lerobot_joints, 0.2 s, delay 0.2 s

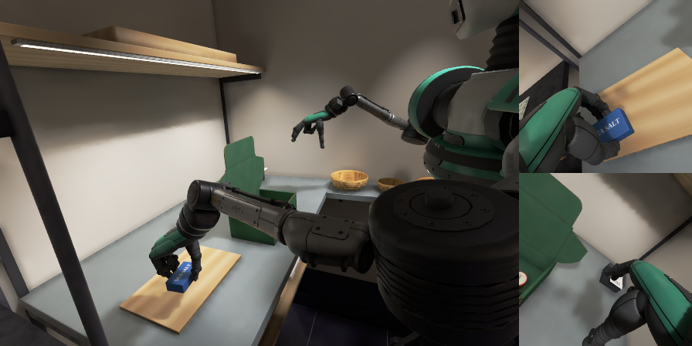R joints -16 64 36 135 53 -77 35, 421 -371 254, 23 -3 -97, 96 -13 24, 96, tips 15 -12 123, 23 106 124, 6 106 125, -10 40 66, -21 39 60. L joints 74 45 -80 80 54 -56 43, 629 236 87, 1 0 -100, -100 -1 -1, 37, tips 15 -20 124, 23 -71 125, 6 -71 125, -10 -40 60, -21 -40 54. Torso joints 355. Base. Camera 315 600 441, 30 -91 -30, -95 -29 -8
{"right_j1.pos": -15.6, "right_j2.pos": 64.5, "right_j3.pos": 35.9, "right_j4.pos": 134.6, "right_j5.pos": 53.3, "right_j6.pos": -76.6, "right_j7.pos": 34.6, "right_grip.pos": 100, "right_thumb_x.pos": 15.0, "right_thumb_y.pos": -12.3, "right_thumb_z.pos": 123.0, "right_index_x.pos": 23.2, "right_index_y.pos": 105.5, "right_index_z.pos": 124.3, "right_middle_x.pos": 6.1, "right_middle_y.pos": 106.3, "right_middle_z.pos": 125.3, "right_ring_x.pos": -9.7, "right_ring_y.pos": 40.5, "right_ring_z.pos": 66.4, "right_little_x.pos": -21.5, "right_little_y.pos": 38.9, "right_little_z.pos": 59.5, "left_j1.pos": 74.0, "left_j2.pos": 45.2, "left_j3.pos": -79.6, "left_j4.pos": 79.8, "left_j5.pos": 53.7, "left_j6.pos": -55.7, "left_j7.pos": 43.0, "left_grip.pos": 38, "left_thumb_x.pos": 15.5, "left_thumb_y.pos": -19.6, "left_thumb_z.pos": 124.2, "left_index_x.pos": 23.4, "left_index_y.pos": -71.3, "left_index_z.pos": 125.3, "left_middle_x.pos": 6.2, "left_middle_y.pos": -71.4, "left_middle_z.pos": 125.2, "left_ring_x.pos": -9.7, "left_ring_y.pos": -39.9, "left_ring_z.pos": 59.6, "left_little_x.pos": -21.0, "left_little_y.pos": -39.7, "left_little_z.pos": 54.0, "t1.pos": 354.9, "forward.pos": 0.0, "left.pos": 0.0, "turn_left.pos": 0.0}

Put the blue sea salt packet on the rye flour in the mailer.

{"right_j1.pos": -15.7, "right_j2.pos": 64.4, "right_j3.pos": 35.9, "right_j4.pos": 134.6, "right_j5.pos": 53.3, "right_j6.pos": -76.6, "right_j7.pos": 34.6, "right_grip.pos": 100, "right_thumb_x.pos": 14.9, "right_thumb_y.pos": -12.0, "right_thumb_z.pos": 123.1, "right_index_x.pos": 22.6, "right_index_y.pos": 105.6, "right_index_z.pos": 124.3, "right_middle_x.pos": 5.4, "right_middle_y.pos": 106.3, "right_middle_z.pos": 125.3, "right_ring_x.pos": -9.7, "right_ring_y.pos": 40.6, "right_ring_z.pos": 66.5, "right_little_x.pos": -20.5, "right_little_y.pos": 38.5, "right_little_z.pos": 60.1, "left_j1.pos": 76.8, "left_j2.pos": 42.0, "left_j3.pos": -80.9, "left_j4.pos": 91.6, "left_j5.pos": 50.6, "left_j6.pos": -64.3, "left_j7.pos": 52.0, "left_grip.pos": 23, "left_thumb_x.pos": 16.3, "left_thumb_y.pos": -34.4, "left_thumb_z.pos": 121.6, "left_index_x.pos": 22.5, "left_index_y.pos": -63.1, "left_index_z.pos": 123.5, "left_middle_x.pos": 6.0, "left_middle_y.pos": -64.0, "left_middle_z.pos": 123.2, "left_ring_x.pos": -9.7, "left_ring_y.pos": -40.9, "left_ring_z.pos": 56.8, "left_little_x.pos": -21.1, "left_little_y.pos": -40.9, "left_little_z.pos": 51.2, "t1.pos": 355.3, "forward.pos": 0.1, "left.pos": 0.0, "turn_left.pos": 0.0}
